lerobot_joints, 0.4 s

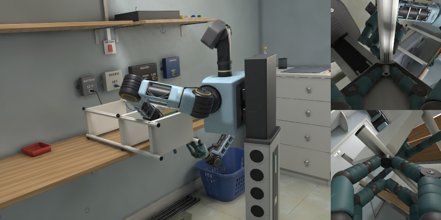R joints 11 43 -79 87 20 84 48, 271 -61 793, 25 70 67, 50 -68 53, 11, tips 19 -13 130, 19 14 131, -19 5 128, -19 -6 128. L joints 110 22 -131 109 -12 44 -86, 285 -39 834, -54 -55 -63, -17 -67 73, 112, tips 19 92 115, 19 -92 115, -19 -12 132, -19 13 133. Torso joints 593. Base. Camera -421 1307 1346, 50 -83 -23, -86 -50 -8
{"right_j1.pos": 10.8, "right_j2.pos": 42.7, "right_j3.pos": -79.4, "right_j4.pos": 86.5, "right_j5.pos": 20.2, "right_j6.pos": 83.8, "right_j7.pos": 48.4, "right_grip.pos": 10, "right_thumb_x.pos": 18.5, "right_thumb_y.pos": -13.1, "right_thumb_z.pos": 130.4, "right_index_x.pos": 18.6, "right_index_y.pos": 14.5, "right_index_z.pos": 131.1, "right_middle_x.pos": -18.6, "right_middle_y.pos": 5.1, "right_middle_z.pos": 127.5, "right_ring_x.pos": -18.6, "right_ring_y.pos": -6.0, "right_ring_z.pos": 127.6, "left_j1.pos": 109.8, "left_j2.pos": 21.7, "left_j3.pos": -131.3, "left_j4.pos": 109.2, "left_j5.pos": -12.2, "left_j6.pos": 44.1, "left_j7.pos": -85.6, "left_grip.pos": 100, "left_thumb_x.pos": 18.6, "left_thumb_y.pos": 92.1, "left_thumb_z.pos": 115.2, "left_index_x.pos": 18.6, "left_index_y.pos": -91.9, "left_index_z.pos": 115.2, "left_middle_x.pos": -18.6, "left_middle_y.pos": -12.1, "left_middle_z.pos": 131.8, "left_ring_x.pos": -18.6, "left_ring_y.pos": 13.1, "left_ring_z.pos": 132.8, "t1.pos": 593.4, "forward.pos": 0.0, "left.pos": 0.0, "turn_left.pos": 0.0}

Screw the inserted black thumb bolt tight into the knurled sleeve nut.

{"right_j1.pos": 21.7, "right_j2.pos": 43.4, "right_j3.pos": -94.4, "right_j4.pos": 86.9, "right_j5.pos": 24.5, "right_j6.pos": 85.1, "right_j7.pos": 103.4, "right_grip.pos": 0, "right_thumb_x.pos": 19.1, "right_thumb_y.pos": 1.4, "right_thumb_z.pos": 124.4, "right_index_x.pos": 18.6, "right_index_y.pos": -7.8, "right_index_z.pos": 120.7, "right_middle_x.pos": -18.6, "right_middle_y.pos": -7.3, "right_middle_z.pos": 120.9, "right_ring_x.pos": -18.6, "right_ring_y.pos": 5.8, "right_ring_z.pos": 121.5, "left_j1.pos": 109.9, "left_j2.pos": 21.7, "left_j3.pos": -131.2, "left_j4.pos": 109.1, "left_j5.pos": -12.2, "left_j6.pos": 44.2, "left_j7.pos": -85.6, "left_grip.pos": 100, "left_thumb_x.pos": 18.6, "left_thumb_y.pos": 92.1, "left_thumb_z.pos": 114.8, "left_index_x.pos": 18.6, "left_index_y.pos": -91.4, "left_index_z.pos": 115.7, "left_middle_x.pos": -18.6, "left_middle_y.pos": -5.9, "left_middle_z.pos": 129.5, "left_ring_x.pos": -18.6, "left_ring_y.pos": 5.8, "left_ring_z.pos": 130.1, "t1.pos": 592.4, "forward.pos": 0.0, "left.pos": -0.1, "turn_left.pos": 0.0}
